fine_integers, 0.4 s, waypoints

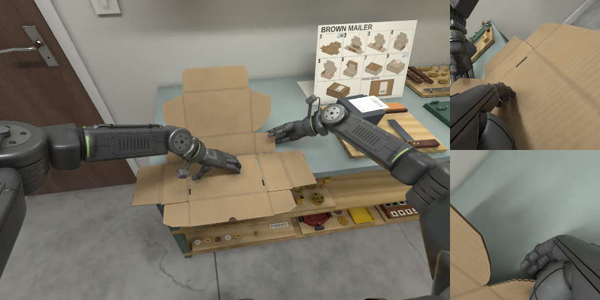R 601 -226 56, -8 96 -26, 72 -13 -68, 48, tips 13 9 105, 18 70 105, 4 70 105, -10 70 102, -23 72 92. L 498 -35 -3, 1 -2 -100, -4 100 -2, 81, tips 15 32 88, 17 -108 91, 3 -112 90, -11 -111 88, -26 -106 69. Base. Head -8 49. Camera 128 -11 545, 65 -9 -75, -13 -99 0
60145,-22554,5571,-16924,-7835,-4916,4800,1280,923,10466,1759,6964,10545,364,7004,10520,-1047,7049,10192,-2285,7208,9183,49799,-3510,-303,-659,31335,-297,8060,1530,3177,8830,1716,-10808,9127,255,-11218,8992,-1066,-11083,8811,-2601,-10556,6931,0,0,0,-1336,8503

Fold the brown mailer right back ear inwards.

56484,-22265,6615,-16891,-7844,-4958,4835,1291,919,10471,1740,6969,10538,362,7077,10518,-1050,7030,10191,-2297,7210,9182,49832,-3423,-1184,-719,31394,-154,8060,1069,2674,9243,1287,-10504,9226,349,-10614,9380,-1058,-11025,8874,-2641,-10569,6901,32,-38,-1,-1336,8503
